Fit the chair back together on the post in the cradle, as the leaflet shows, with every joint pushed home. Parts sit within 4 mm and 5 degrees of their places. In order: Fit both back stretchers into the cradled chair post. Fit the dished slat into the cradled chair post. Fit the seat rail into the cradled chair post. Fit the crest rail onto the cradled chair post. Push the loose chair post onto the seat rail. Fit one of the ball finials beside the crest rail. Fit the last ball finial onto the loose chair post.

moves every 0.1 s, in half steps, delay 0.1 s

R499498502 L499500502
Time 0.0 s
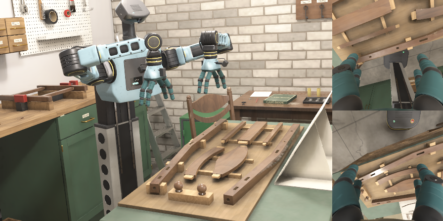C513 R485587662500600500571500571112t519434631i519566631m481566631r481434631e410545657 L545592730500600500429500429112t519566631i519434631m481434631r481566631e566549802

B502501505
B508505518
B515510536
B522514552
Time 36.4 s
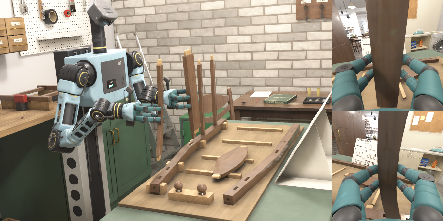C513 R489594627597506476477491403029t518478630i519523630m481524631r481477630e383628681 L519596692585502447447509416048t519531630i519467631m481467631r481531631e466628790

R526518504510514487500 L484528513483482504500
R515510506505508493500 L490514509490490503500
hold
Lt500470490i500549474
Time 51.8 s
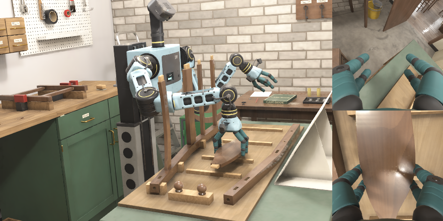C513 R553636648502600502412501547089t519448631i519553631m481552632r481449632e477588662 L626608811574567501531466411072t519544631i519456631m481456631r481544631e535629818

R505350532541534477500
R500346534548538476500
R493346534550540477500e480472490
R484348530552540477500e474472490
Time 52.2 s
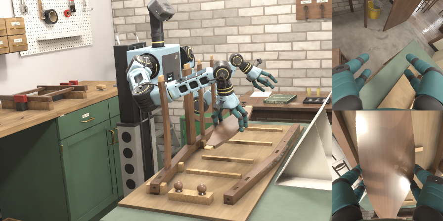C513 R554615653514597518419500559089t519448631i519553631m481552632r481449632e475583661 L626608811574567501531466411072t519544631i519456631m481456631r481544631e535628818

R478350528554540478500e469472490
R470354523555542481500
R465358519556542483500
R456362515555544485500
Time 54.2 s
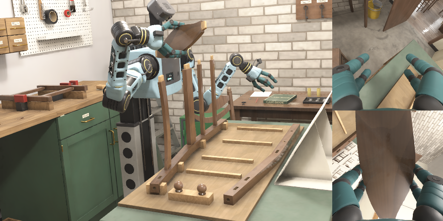C513 R508531646588517545502405531089t519448631i519553631m481552632r481449632e446584663 L626608811574567501531466411072t519544631i519456631m481456631r481544631e535629818

R411514431570532508500e487520512
R417530427570530508500e486522514
R422544425570530508500e485524516
R429558423571528506500e488526515
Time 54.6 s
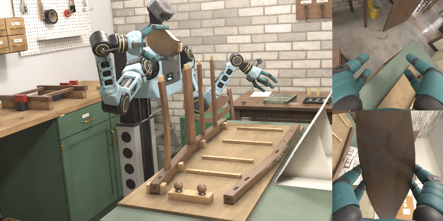C513 R494532634595506532509401491089t519448631i519553631m481552632r481449632e444587665 L626608811574567501531466411072t519544631i519456631m481456631r481544631e535628818

R437570424573528505500
R447584426574526503500
R457594429572526502500
R468604434571526500500
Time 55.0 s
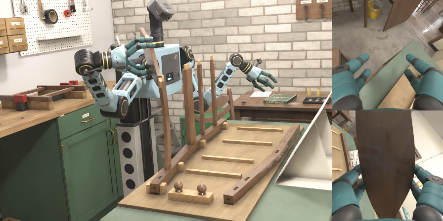C513 R483543620598499518508413451089t519448631i519553631m481552632r481449632e443592668 L626608811574567501531466411072t519544631i519456631m481456631r481544631e535629818

R478612440571528500500
R489618446572528498500
R498622454572528498500
R508624462571530495500e505568553
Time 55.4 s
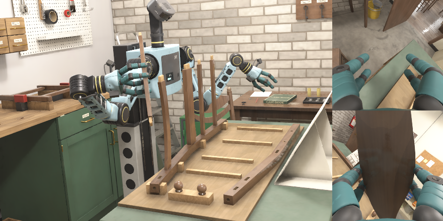C513 R479561609600494501498440420089t519448631i519553631m481552632r481449632e443601673 L626608811574567501531466411072t519544631i519456631m481456631r481544631e535629818

R517626472568532496500
R524622482566532496500
R528614489562530496500
R526590495548526497500
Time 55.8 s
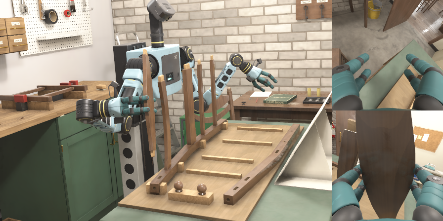C513 R480579603599495484483472405089t519448631i519553631m481552632r481449632e444612682 L626608811574567501531467411072t519544631i519456631m481456631r481544631e535629818

R520566499535520499500
R510536502
hold
hold
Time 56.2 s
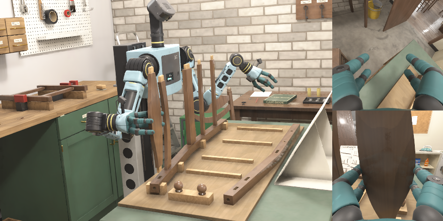C513 R484595601595500469469500405089t519448631i519553631m481552632r481449632e446619690 L626608811574567501531466411072t519544631i519456631m481456631r481544631e535629818

R500498504500500500500
hold
hold
R499504504
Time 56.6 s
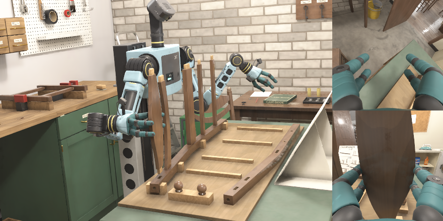C513 R485596601595500468468501405089t519448631i519553631m481552632r481449632e446620690 L626608811574567501531466411072t519544631i519456631m481456631r481544631e535629818

R496512505
R496518505
R496522505
R499522504t499538496i501442489m501445489r501554489
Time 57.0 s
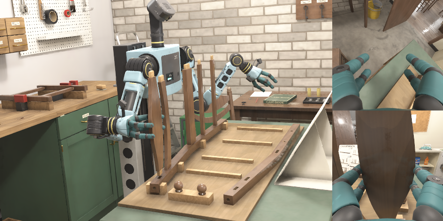C513 R484598601595500468468501405089t519448631i519553631m481552632r481449632e447620691 L626608811574567501531466411072t519544631i519456631m481456631r481544631e535629818

R499522504
R499522504
R499524504
R499520502
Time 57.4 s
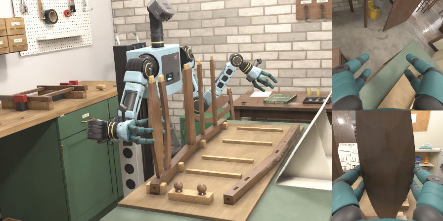C513 R484602601595500468468501405089t519448631i519553631m481552632r481449632e447621692 L626608811574567501531466411072t519544631i519456631m481456631r481544631e535629818

R499516502
R499508502
hold
hold
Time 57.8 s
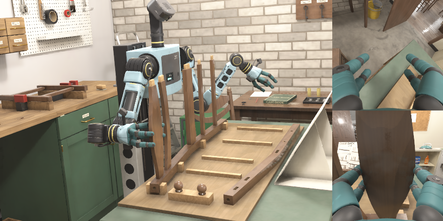C513 R484605601595500468468501405089t519448631i519553631m481552632r481449632e448621692 L626608811574567501531466411072t519544631i519456631m481456631r481544631e535629818

hold
R499502502t500529499i500455495m500457495r500542495
Rt500510501i500484501m500485501r500514501
R499500502t500499500i500501500m500501500r500499500
R497500503t500497500i500503500m500503500r500497500
R489502506t500495500i500504500m500504500r500495500
R474502511t500487500i500511500m500512500r500487500
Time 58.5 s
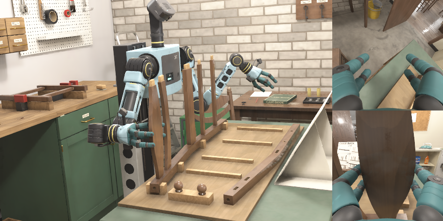C513 R484605601595500468468501405094t519445631i519556631m481555631r481446632e448621692 L626608811574567501531466411072t519544631i519456631m481456631r481544631e535629818

R454498519m500510500r500489500
R435496528500498500500t500494500i500506500r500493500 L499500502500502500500
R430498541501496503500r500498499 L500500496505508498500
R437502553500494504500 L501500486510516495500
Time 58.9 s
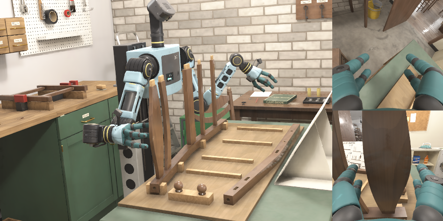C513 R478605604595500468468501405112t519433631i519566631m481565631r481435632e445621693 L626608811574567501531466411072t519544631i519456631m481456631r481544631e535629818

R463508567499492508500 L503498471519528490500
R487514578498488510500 L507498460527540487500
R509518587499486513500 L508500452532550484500
R519520589499484513500 L508500445534554483500
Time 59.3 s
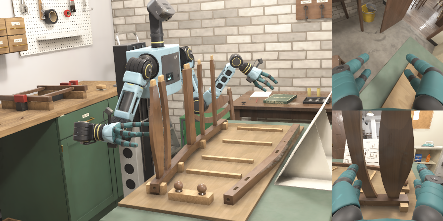C513 R470607613596504472472500404112t519435631i519565631m481565631r481435631e441623699 L627608807577564497518474405072t519544631i519456631m481456631r481544631e535629820

R526518587499482513500 L507500443537556482500
R527518584499482513500 L507500443537558482500e512500552
R529516580499482513500 L507500445537558482500e518498554
R530516576499484514500 L506500446535558481500
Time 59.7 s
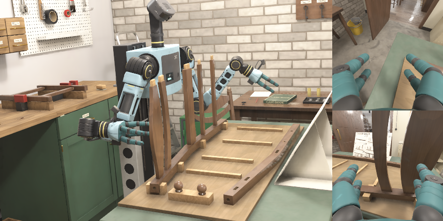C513 R474610627597511480480497402112t519435631i519565631m481565631r481435631e441626709 L628608797580558486486495401072t519544631i519456631m481456631r481544631e536630827

R532514573499484514500 L505500448536556480500
R533512569501484515500t500506500i500494500m500494500r500506500 L505500448536556480500t500494500i500505500m500505500r500495500
R535510565501484513500t500512500i500488500m500488500r500513500 L505500448536558480500
R534510561501484513500t500512500i500488500 L505500448536558480500t500494500i500505500m500505500r500495500
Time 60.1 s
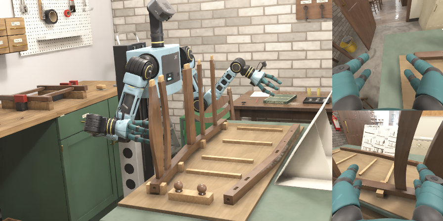C513 R479613639597519488488496401112t519436631i519564631m481564631r481436631e441628717 L630608787579554472456519412070t519543631i519456631m481456631r481544631e539629835

R536510557499484514500t500511500i500489500m500490500r500512500e485496533 L504500450536556480500t500495500i500505500m500505500r500495500
R537508555499486514500t500511500i500489500m500490500r500512500e471490531 L506500453535556477500i500505500m500505500r500495500
R536506551499486514500t500511500i500489500m500489500r500512500e472490528 L504502452535556477500t500496500i500507500m500507500r500493500
R538504547499486513500t500511500i500489500m500490500r500512500e481492521 L503502454535556477500t500486497i500522496m500522496r500478496
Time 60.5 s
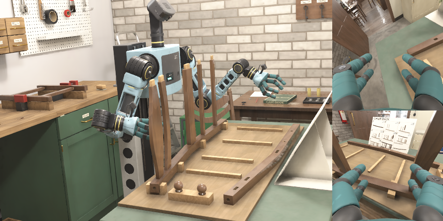C513 R485615649596528495497495400084t519451631i519551631m481552632r481450631e439627722 L631608778574553459435542436057t519536631i519462631m481462631r481538631e545626842

R537504542499486513500t500511500i500489500m500490500r500511500e491496512 L503502454535556477500t500495500i500507500m500507500r500493500
R539504539499486514500t500504500i500491500m500490500r500505500 L504502457535556477500t500503500i500497500m500497500r500503500
R540504535499488514500t500504500i500496500m500496500r500505500 L504502457533556476500t500508502
R542502531499488514500i500496500m500496500 L503500458533554476500i500492501r500508501
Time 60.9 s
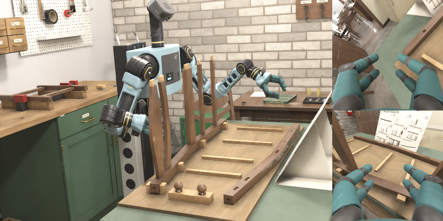C513 R491616656594534502504494400061t519463631i519540631m481541632r481462631e437626725 L631609771567553449427559465036t519527630i519475630m481475630r481525630e552621847

R541500527499488514500t500504499i500495499m500496499r500506499 L501502460531554476500
R542500525497488514500t500513498i500481497m500481497r500519497 L502502462531554476500
R541498520497490514500t499500500i500499500m500498500r500500499 L501504464531554476500
R540498518498490512500t500497500m500502500r500496500 L500502466528550477500
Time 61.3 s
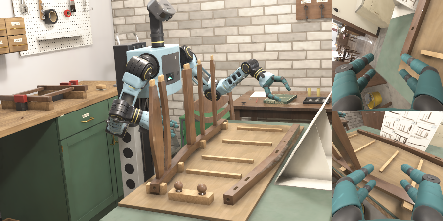C513 R499617661590543508512494401047t519468631i519532631m481533631r481469631e436626724 L632610762556556439432573504053t519535631i519466631m481466631r481535631e559616849

R527498513r500491501 L501500477520536482500
R514498508499496504500i500505500
hold
hold
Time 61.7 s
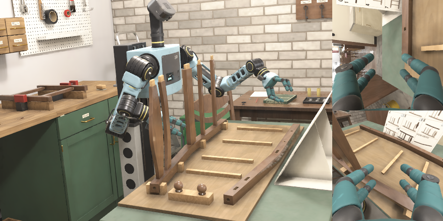C513 R504617663587548511516494402051t519465631i519533631m481534631r481467631e436626722 L632610757548558435444578528053t519535631i519465631m481466631r481535631e564611849

hold
hold
hold
hold
R498500499 L496500499
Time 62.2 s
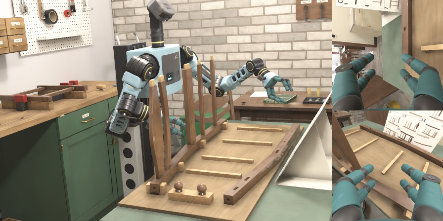C513 R505617664587548512517494402053t519465631i519535631m481535631r481466631e436626721 L632610757548558434445578529053t519535631i519465631m481466631r481535631e564611849

hold
hold
hold
hold
R513500505498496506500 L499500491510518491500
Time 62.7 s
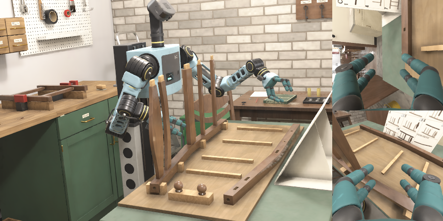C513 R505617663587548512517494402053t519465631i519535631m481535631r481466631e436626721 L631610757548558434445578529053t519535631i519465631m481466631r481535631e564611849

R529498507496494509500 L500502478519534484500
R542498508495490513500 L501504470527546476500
R545498505495490513500 L502506468527550474500
R546498503494490515500 L500506472525552473500
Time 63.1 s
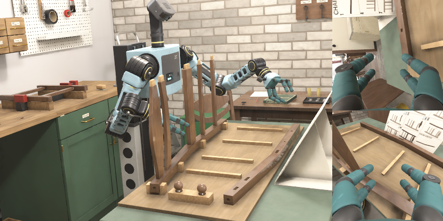C513 R508617664584552513520493402053t519465631i519535631m481535631r481466631e436626718 L631611754542561433456579543053t519535631i519465631m481466631r481535631e567609847

R545496500494492515500 L499506474525552473500
R546494498494490515500 L499506474525552473500
R546496497494490515500 L499506474525550473500
R548496493492490514500 L499508476525552475500
